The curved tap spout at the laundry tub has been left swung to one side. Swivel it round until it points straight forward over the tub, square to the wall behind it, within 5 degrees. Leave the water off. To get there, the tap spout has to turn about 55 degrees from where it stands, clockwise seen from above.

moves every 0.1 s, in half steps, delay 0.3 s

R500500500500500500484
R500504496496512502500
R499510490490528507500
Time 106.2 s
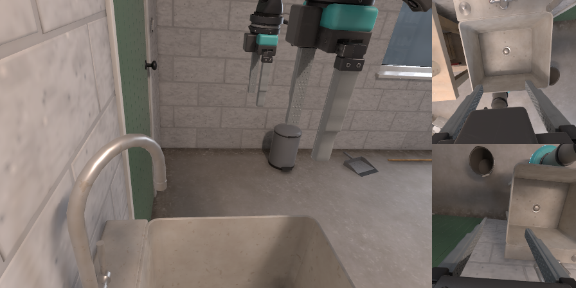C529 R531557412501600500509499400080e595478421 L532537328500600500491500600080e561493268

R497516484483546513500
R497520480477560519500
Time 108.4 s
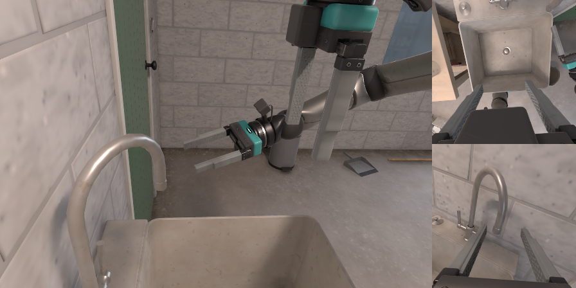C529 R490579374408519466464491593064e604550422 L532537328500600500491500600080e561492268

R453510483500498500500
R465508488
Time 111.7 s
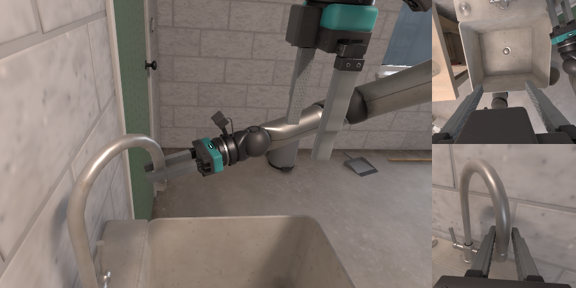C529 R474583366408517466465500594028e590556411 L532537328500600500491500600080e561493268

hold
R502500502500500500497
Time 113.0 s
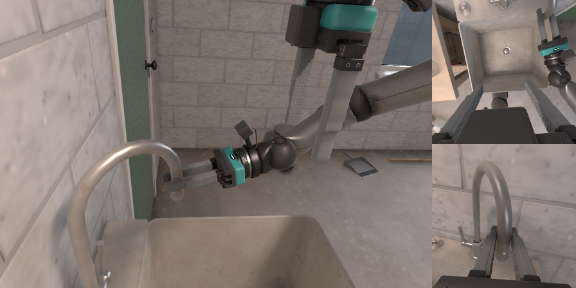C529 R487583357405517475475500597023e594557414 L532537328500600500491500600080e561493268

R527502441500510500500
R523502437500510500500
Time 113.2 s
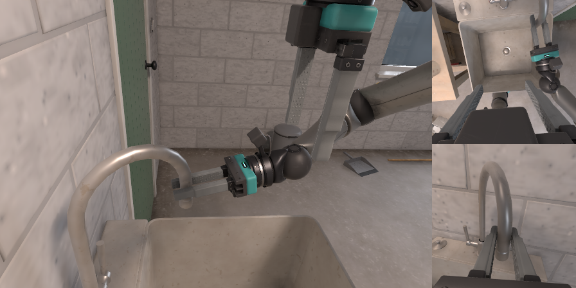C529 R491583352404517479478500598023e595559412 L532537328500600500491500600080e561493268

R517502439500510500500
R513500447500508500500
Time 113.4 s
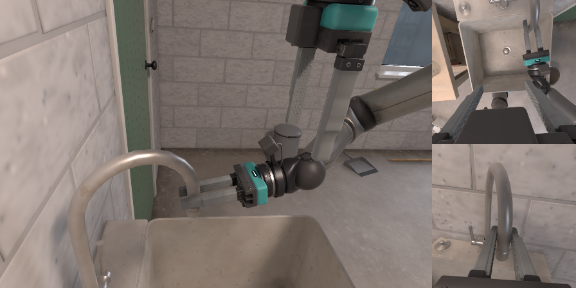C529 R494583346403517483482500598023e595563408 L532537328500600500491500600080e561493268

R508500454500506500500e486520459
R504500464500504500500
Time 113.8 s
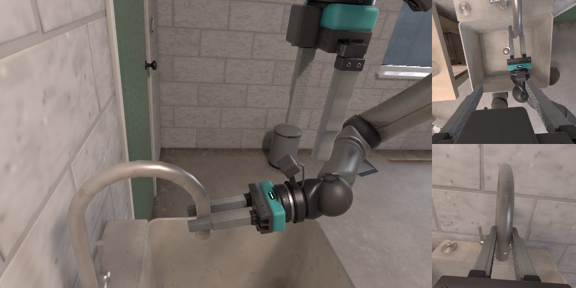C529 R498583335402517489489500599023e593570397 L532537328500600500491500600080e561493268

hold
R500500500
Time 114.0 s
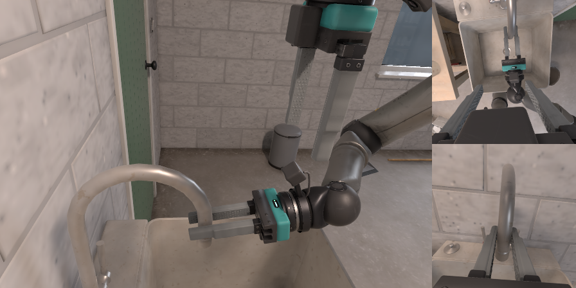C529 R498583332402517491491500600023e592571394 L532537328500600500491500600080e561493268

hold
R500500500500500500527
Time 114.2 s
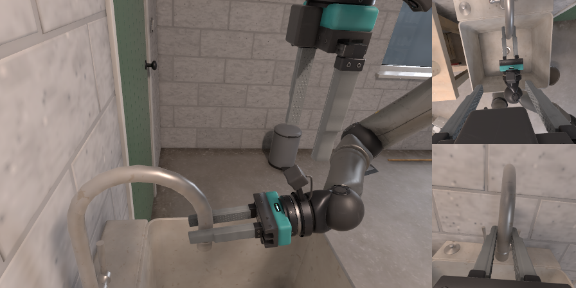C529 R498583331402517491491500600023e592571394 L532537328500600500491500600080e561493268

hold
hold
hold
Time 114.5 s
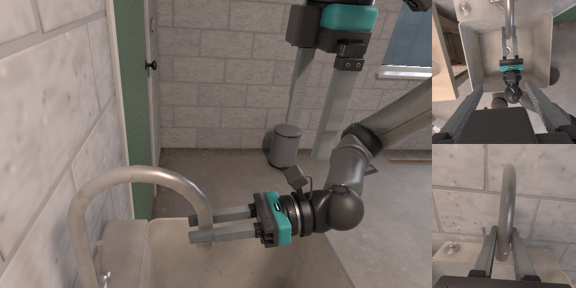C529 R498583331402517491491500600023e592571394 L532537328500600500491500600080e561493268

hold
hold
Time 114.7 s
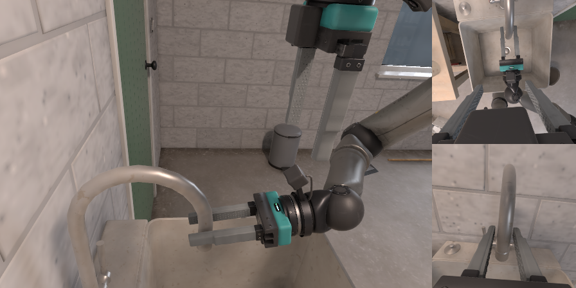C529 R498583331402517491491500600042e592571394 L532537328500600500491500600080e561493268

R504500500500500500530
R520498501
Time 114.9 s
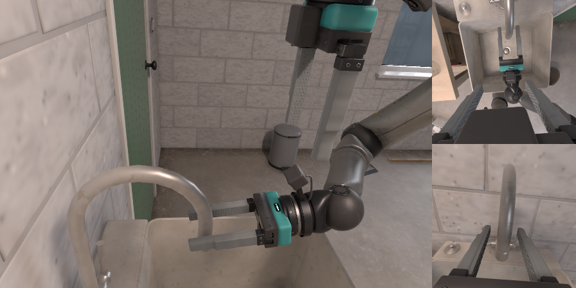C529 R498583331402517491491500600050e592571394 L532537328500600500491500600080e561493268

R540494504
R562488505
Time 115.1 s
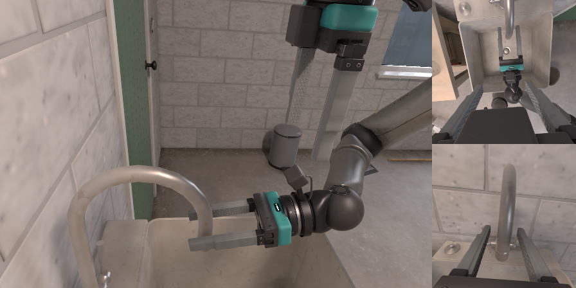C529 R498583331402517491491500600050e592571394 L532537328500600500491500600080e561493268

R576486506
R580486506e539498526
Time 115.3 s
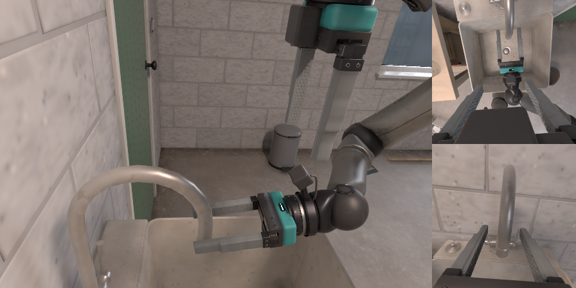C529 R503582332402517491491500600069e595572395 L532537328500600500491500600080e561493268

R574488506
R558490503
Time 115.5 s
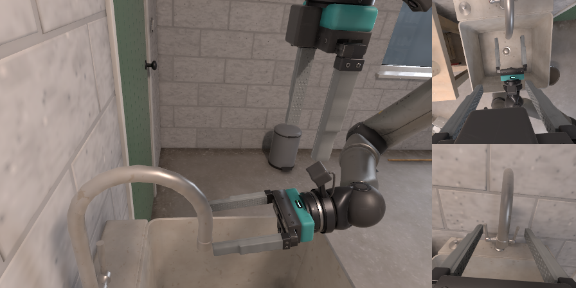C529 R511581332402517491491500600080e599572398 L532537328500600500491500600080e561493268

R542494502
R522496501
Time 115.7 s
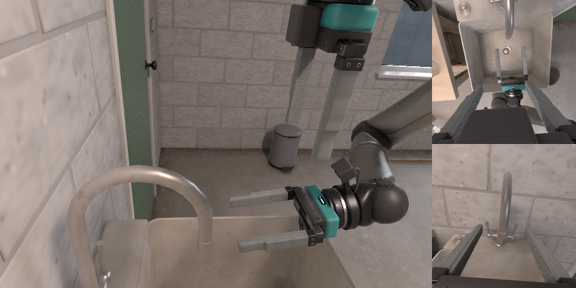C529 R519579333402517491491500600080e603572401 L532537328500600500491500600080e561492268

hold
hold
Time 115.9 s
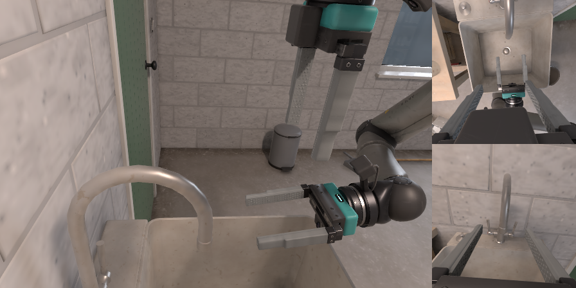C529 R524578334402517491491500600080e606572402 L532537328500600500491500600080e561493268

hold
R500500500
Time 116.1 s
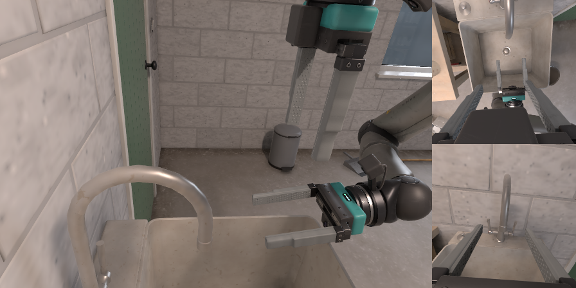C529 R525578334402517491491500600080e606572402 L532537328500600500491500600080e561493268

hold
hold
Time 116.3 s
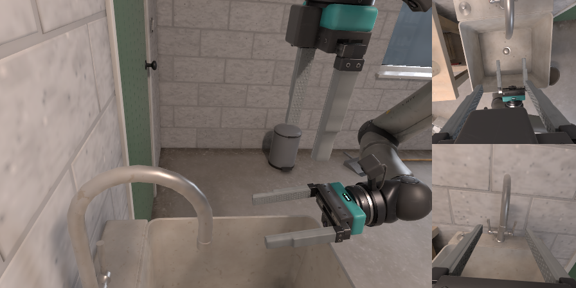C529 R525578334402517491491500600080e606572402 L532537328500600500491500600080e561493268

hold
hold
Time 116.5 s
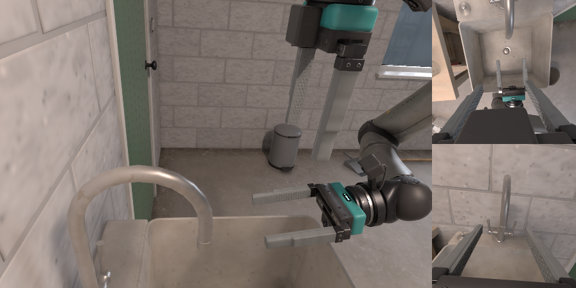C529 R525578334402517492491500600080e606572402 L532537328500600500491500600080e561492268

hold
hold
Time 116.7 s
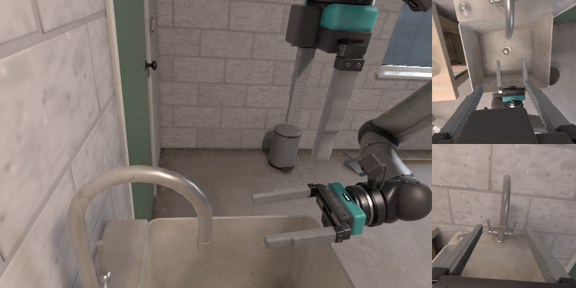C529 R525578334402517492491500600080e606572402 L532537328500600500491500600080e561492268

hold
hold
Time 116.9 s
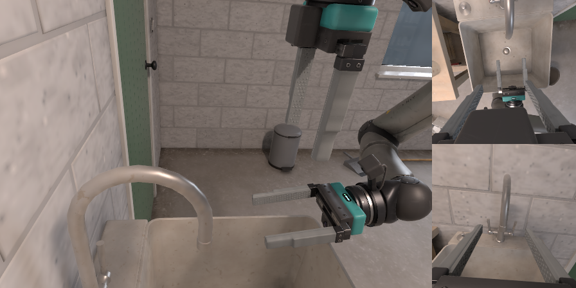C529 R525578334402517492491500600080e606572402 L532537328500600500491500600080e561492268

done
